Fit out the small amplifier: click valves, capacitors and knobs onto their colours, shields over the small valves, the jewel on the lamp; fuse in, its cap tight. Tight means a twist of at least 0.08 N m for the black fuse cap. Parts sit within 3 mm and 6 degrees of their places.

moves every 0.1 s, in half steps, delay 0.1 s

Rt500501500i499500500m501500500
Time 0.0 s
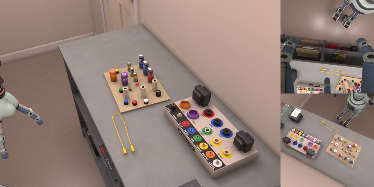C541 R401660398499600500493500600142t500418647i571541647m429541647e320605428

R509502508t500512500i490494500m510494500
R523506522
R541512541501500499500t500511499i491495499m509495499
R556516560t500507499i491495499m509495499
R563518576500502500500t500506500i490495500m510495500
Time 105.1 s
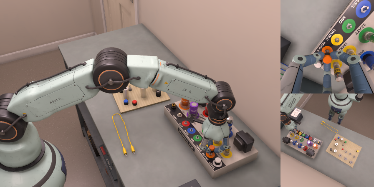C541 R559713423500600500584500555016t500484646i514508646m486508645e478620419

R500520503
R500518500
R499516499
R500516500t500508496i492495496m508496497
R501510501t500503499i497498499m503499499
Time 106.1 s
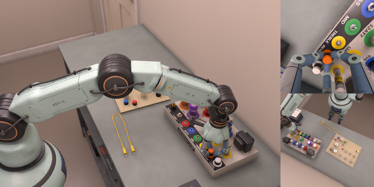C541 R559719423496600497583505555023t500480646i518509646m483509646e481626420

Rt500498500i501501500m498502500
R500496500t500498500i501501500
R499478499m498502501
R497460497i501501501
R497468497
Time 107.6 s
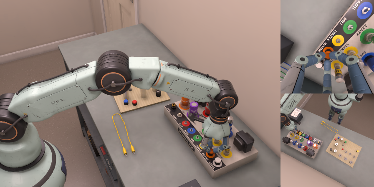C541 R559713422496600497583505555011t500487647i512507646m488507646e479622420

R500516500
R500520500
R500522500
R499526499
R497528497t500502499i496499499m504499499
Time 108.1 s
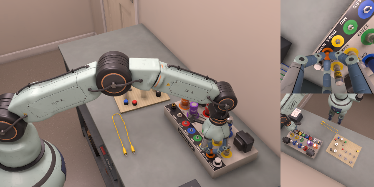C541 R559715423497600497583504555011t500486646i512506646m488506646e480623420

Rt500505498i493497497m507497497
R497526497499500504500
hold
hold
R497510497t500503499i495498499m505498499
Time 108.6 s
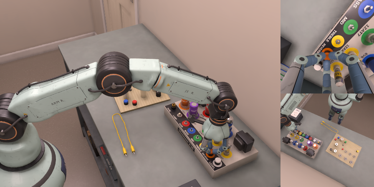C541 R559716423496600497583505555010t500487646i512505645m488505645e480624420

R497494500t500501500i498499500m502499500
R487482513499496501500t500498500i501500500m499500500
R475474531500492500500t500495500i503501499m497501499
R458474560500488500500t500493501i506503500m497502499
R445482581500486500500t500489501i509506501m492505500
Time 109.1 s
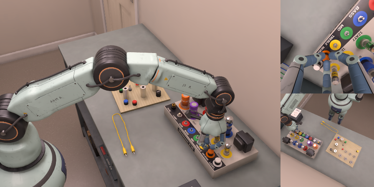C541 R555712427496600497581505558013t500485645i513506645m486506646e478619422

R438490591500484500500i508506502m492505501
R437496592500484500500t500493500m494504501
R437498592503484500500t500497500m497503501
R437498592503482500500i502501500
R437500592501482501500
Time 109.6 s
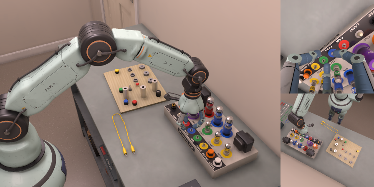C541 R539710452497600497572504570034t500474646i521512647m478512647e468606433

R436500594501480501500
R436500591501480499500
R436500591501480499500
R437502589501478501500
R438500591501478501500
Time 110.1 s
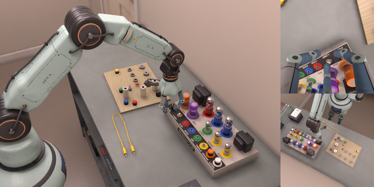C541 R521710477499600497557504582035t500474646i522513646m478513647e458599445

R438500591503478500500
R436500594503478500500
R436500594501478501500
R438500591501478501500
R438502591503478500500
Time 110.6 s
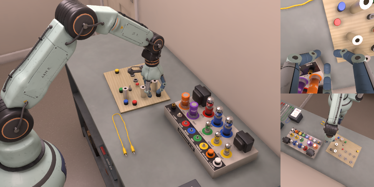C541 R504709502499600497539503592035t500474646i522513646m478513647e450598456

R437502589503480500500
R437500589503480500500
R437500592503480500500
R437500592500480500500
R437502589500482500500
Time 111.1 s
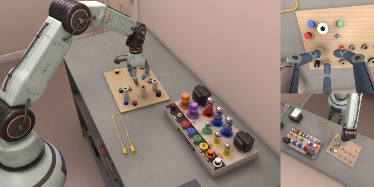C541 R487710526500600499521501598035t500474646i522513646m478513647e442600468

R436504591503484500500
R437508592503484500500
R437512592501484501500
R438518591501486501500
R440528587503488500500
